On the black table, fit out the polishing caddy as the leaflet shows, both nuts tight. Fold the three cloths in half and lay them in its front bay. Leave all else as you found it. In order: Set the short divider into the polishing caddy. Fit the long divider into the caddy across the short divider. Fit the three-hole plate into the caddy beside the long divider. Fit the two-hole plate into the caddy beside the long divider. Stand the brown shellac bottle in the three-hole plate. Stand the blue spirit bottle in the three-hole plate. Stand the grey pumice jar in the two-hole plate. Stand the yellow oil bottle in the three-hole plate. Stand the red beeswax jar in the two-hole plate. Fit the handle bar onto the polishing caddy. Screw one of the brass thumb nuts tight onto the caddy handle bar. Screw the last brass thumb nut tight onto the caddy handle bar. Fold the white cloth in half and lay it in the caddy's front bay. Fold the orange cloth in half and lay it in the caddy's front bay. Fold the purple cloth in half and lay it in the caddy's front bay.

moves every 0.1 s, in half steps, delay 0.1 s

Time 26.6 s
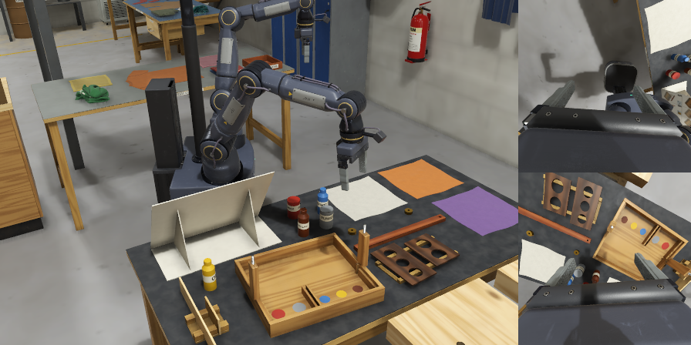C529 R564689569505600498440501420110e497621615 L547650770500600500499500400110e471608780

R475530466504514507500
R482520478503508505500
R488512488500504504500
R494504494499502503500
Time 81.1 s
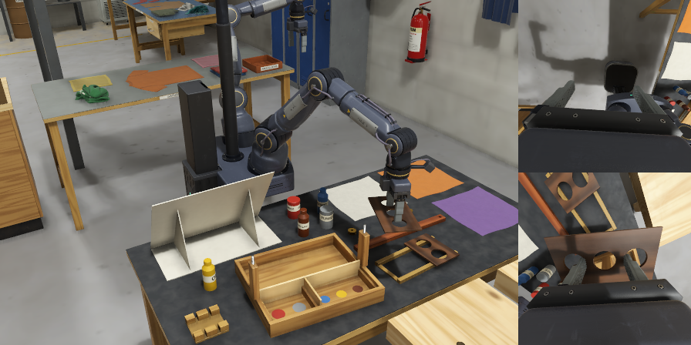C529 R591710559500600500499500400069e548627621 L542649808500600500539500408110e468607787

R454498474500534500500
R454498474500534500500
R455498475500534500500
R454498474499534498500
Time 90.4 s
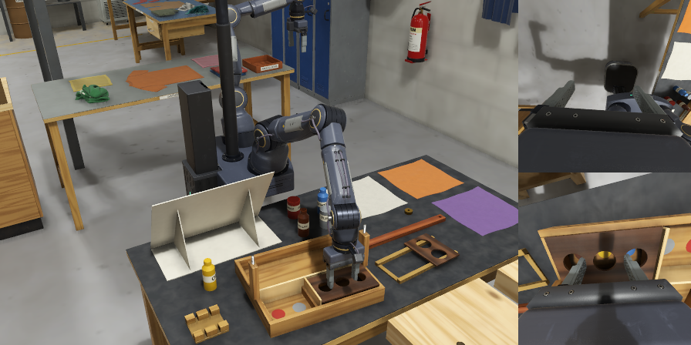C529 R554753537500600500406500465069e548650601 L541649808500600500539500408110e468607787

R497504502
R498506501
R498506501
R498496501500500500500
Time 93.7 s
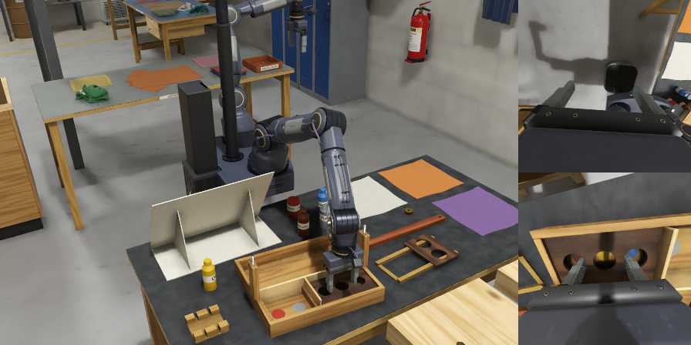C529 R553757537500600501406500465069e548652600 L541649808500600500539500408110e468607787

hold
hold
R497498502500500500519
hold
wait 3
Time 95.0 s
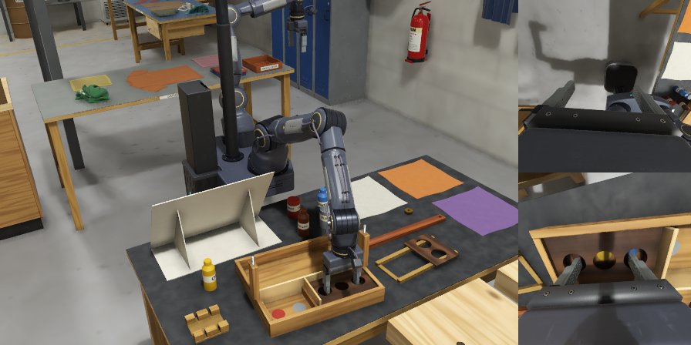C529 R553757537500600501406500465088e548652600 L541649808500600500539500408110e468607787

R501470502499500498460
R503456501499496498460
R507442500498490501460
R514428501498480501461
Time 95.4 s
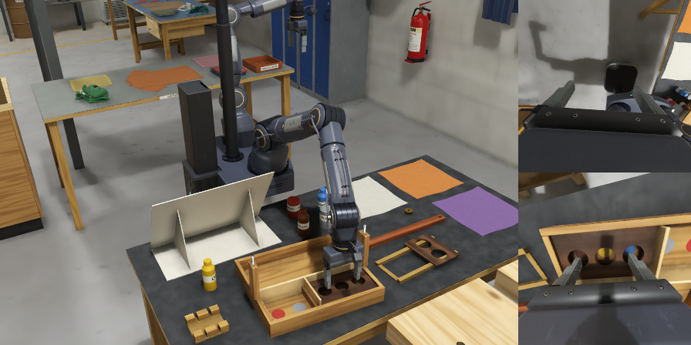C529 R554751537501600500407501464080e548648601 L541649808500600500539500408110e468607787

R523422503500470500500
R533434504500466500500
R542452508500464500500
R547470509500464500500
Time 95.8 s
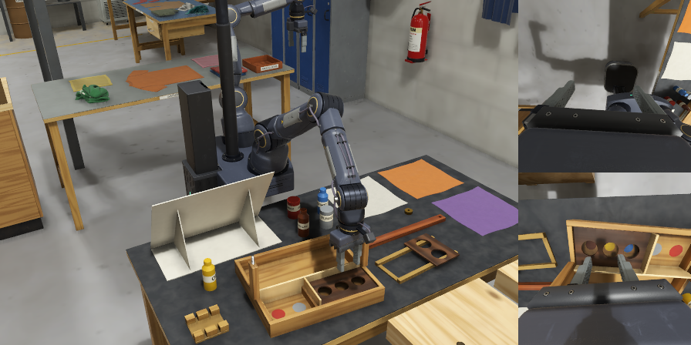C529 R559737537500600500415500447048e547641606 L541649808500600500539500408110e468607787

R550476510500464500500
R550480510500466500500
R549482513500466500500
R552482513500464500500
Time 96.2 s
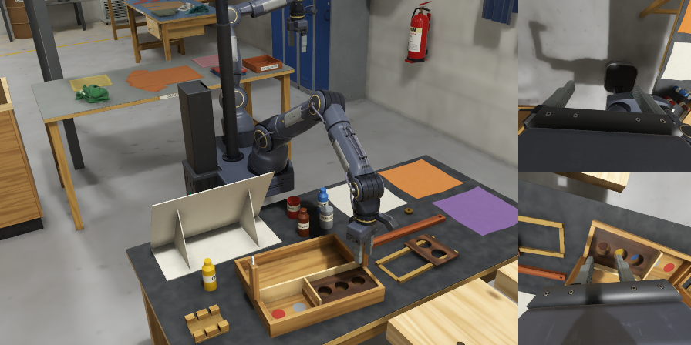C529 R569732539500600500431500427041e549640607 L542649808500600500539500408110e468607787

R551484516500464500500
R553492527500466500500
R556500536500464500500
R557508545500466500500
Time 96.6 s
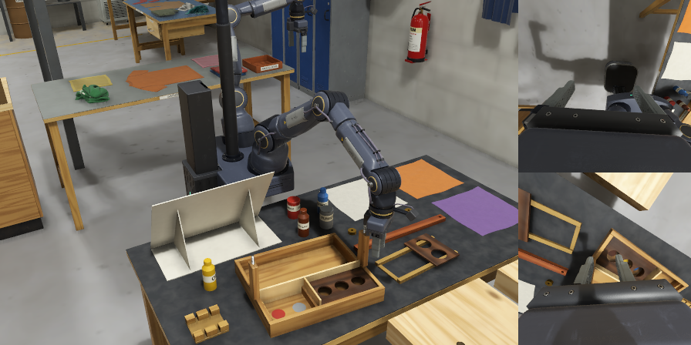C529 R583729543500600500456500410041e552641610 L541649808500600500539500408110e468607787

R556510551499466498500
R558510554499464498500
R558510554500464500500
R560512555500464500500
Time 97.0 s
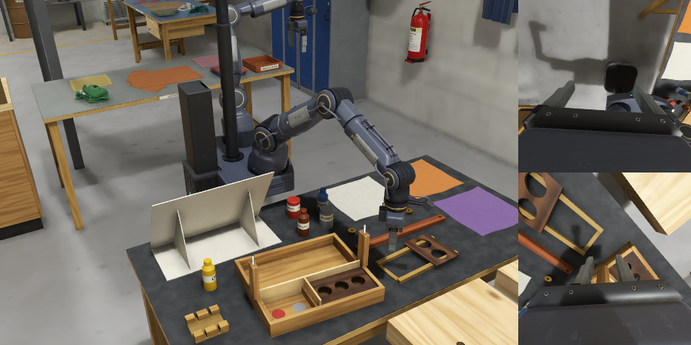C529 R595732554500600499480499402041e556640614 L542649808500600500539500408110e468607787

R559512553500466500500
R557512552500466500500
R558512554500466500500
R557510552500466500500
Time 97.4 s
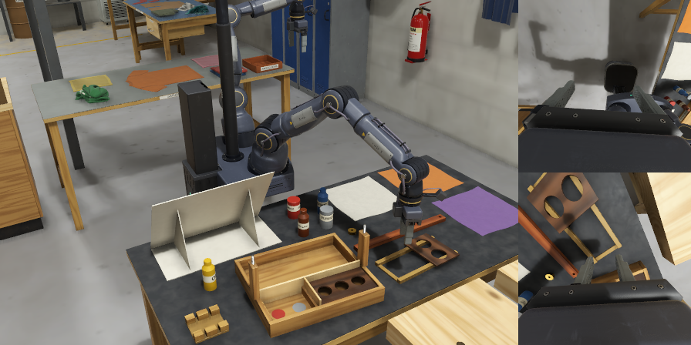C529 R607734564500600500503500400041e560641617 L542649808500600500539500408110e468607787

R558512551500464500500
R559514553500464500500
R560516550499466498500
R561526548500470500500
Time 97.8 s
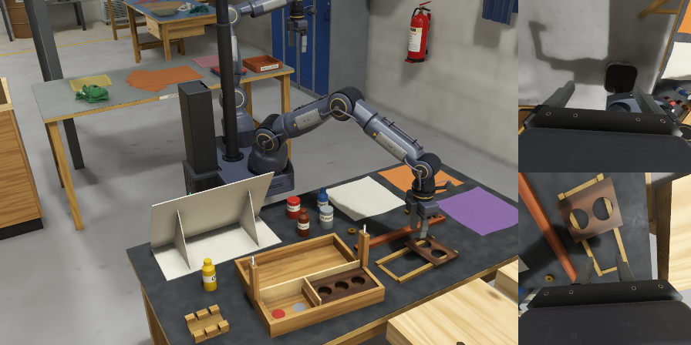C529 R620737574500600499529500404041e566644620 L542649808500600500539500408110e468607787

R563536544500472500500
R553546534500478500500
R539550523501486497500
R522550513501492497500
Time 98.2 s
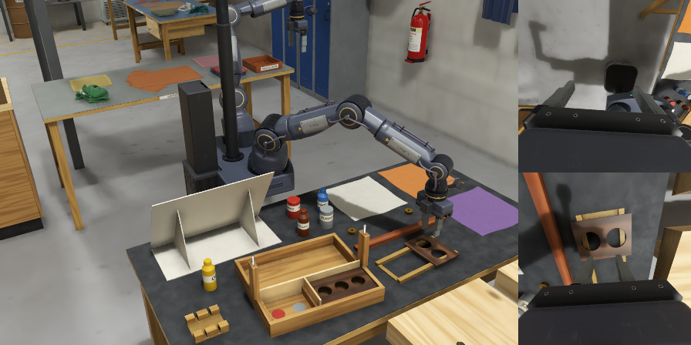C529 R632745583499600499547500412041e573653623 L542649808500600500539500408110e468607787

R508546505
R497538499
R496528500
R497518499
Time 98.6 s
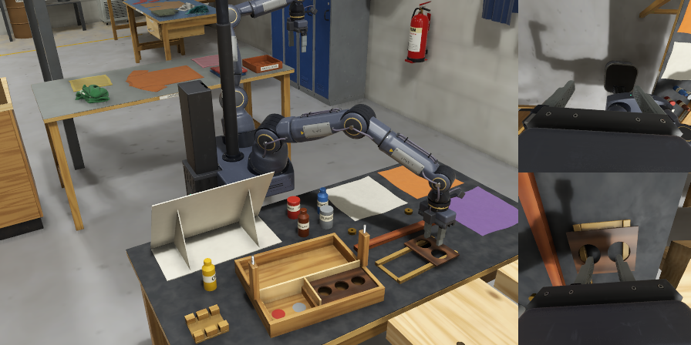C529 R636755585500600500550500414041e576661622 L542649808500600500539500408110e468607787

R498510501
R498504501
hold
hold
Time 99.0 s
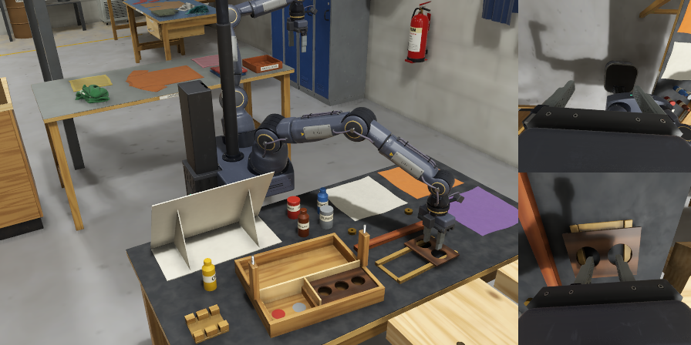C529 R636758585500600500550500413041e576663622 L542649808500600500539500408110e468607787

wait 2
R497500499
R496504500501500502500
R497508502
R497510502
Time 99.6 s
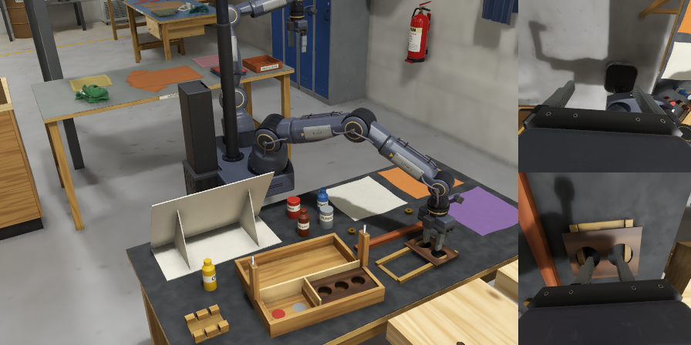C529 R635759585500600500550500413041e577664622 L542649808500600500539500408110e468607787

R497510502
R497510502
R498510501
R498510501
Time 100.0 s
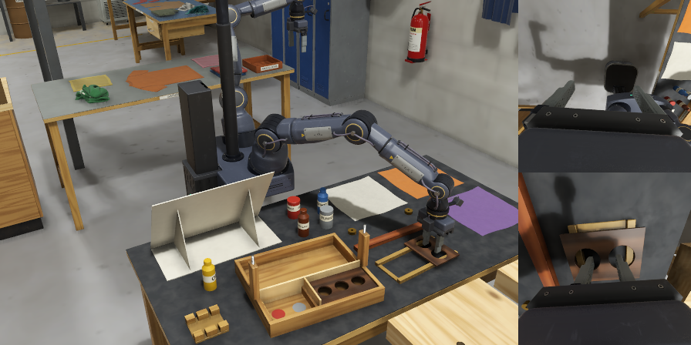C529 R635762585500600500550500413041e577666621 L542649808500600500539500408110e468607787

R498506501
R498506501
R498504501
R498502501
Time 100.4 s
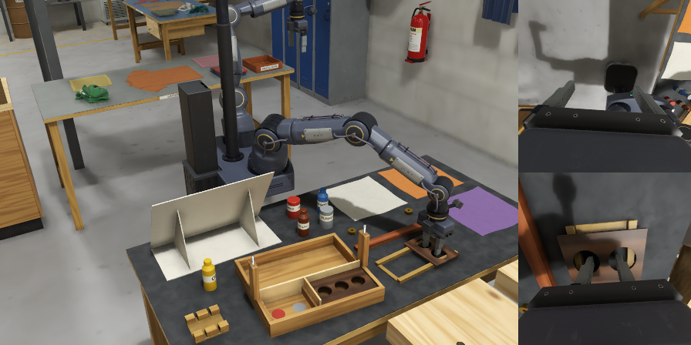C529 R635764585500600500550500413041e577667621 L542649808500600500539500408110e468607787

hold
hold
hold
R497498502500500500492
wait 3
R497498499
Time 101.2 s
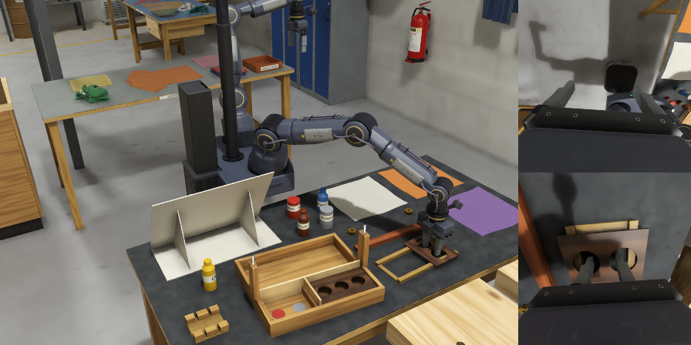C529 R635764585499600500550500413033e577667621 L542649808500600500539500408110e468607787

R497498499500500500492
hold
R498498501499500498492
hold
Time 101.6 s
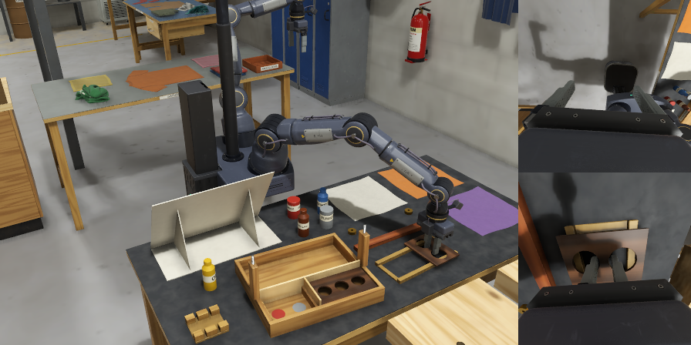C529 R635764585499600500550500413018e577667621 L542649808500600500539500408110e468607787

R498496501500500500493
hold
hold
hold
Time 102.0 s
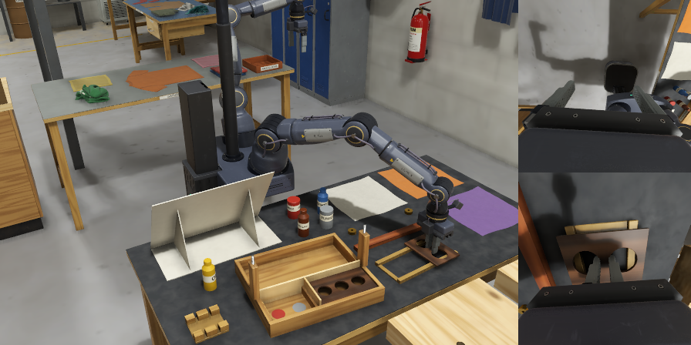C529 R635764585500600500550500413015e577667621 L541649808500600500539500408110e468607787

R498498501500500500494
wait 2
R497494502
R497490502
R498482501
R498476501
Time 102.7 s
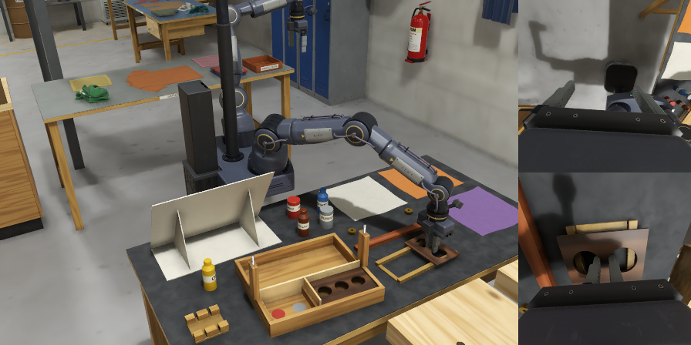C529 R635763585499600500550500413015e577667621 L542649808500600500539500408110e468607787

R497468499
R496460500
R493446500500502500500
R492434498500506500500
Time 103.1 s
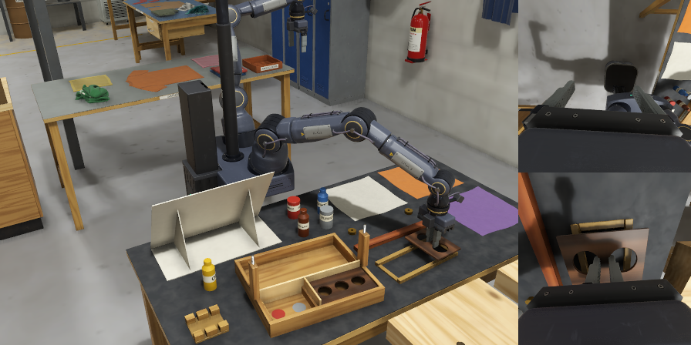C529 R635755585500600500550500413015e576661622 L542649808500600500539500408110e468607787

R487420494500510500500
R482412492500512500500
R478406490500512500500
R474408488500514500500
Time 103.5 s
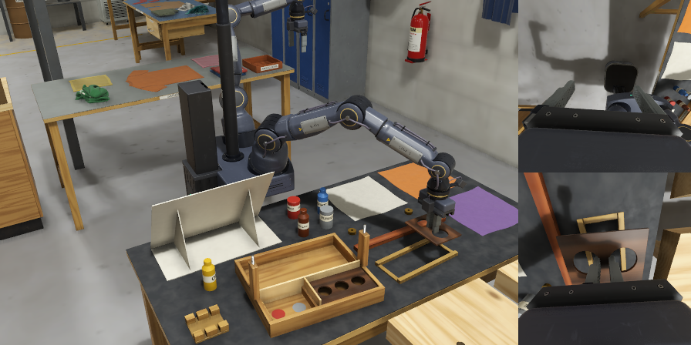C529 R632740583500600500544500410015e573652623 L542649808500600500539500408110e468607787

R465420481500518500500
R457432470500522500500
R442444458500524500500
R434454448500526500500
